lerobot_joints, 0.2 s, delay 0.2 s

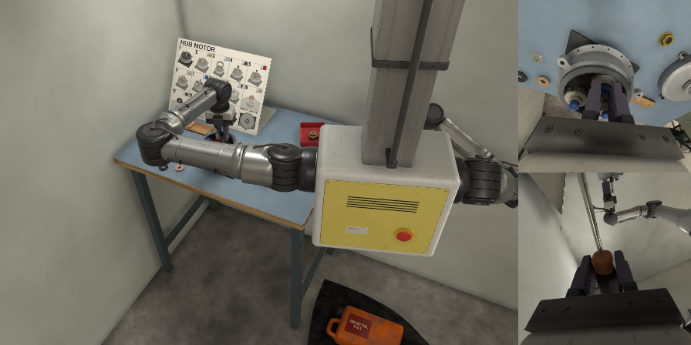R joints 41 37 -46 114 120 -41 -56, 454 -27 1008, -2 100 0, -100 -2 0, 31. L joints 77 84 -81 108 87 -87 -157, 419 499 922, 0 0 -100, -2 -100 0, 15. Torso joints 270. Base. Camera -793 140 1922, 71 14 -69, 15 -99 -4
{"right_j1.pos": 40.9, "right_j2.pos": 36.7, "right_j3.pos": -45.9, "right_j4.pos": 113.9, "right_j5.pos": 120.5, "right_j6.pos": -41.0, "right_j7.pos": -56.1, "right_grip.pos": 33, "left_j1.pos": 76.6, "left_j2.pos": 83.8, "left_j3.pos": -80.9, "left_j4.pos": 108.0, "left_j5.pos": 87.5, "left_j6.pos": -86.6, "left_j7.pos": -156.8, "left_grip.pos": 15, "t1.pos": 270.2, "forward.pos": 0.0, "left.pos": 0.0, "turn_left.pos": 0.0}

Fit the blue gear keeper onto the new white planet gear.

{"right_j1.pos": 40.9, "right_j2.pos": 36.8, "right_j3.pos": -45.9, "right_j4.pos": 113.9, "right_j5.pos": 120.5, "right_j6.pos": -41.0, "right_j7.pos": -56.1, "right_grip.pos": 27, "left_j1.pos": 75.8, "left_j2.pos": 83.7, "left_j3.pos": -81.3, "left_j4.pos": 107.9, "left_j5.pos": 87.1, "left_j6.pos": -85.6, "left_j7.pos": -156.7, "left_grip.pos": 0, "t1.pos": 269.7, "forward.pos": 0.1, "left.pos": 0.0, "turn_left.pos": 0.0}
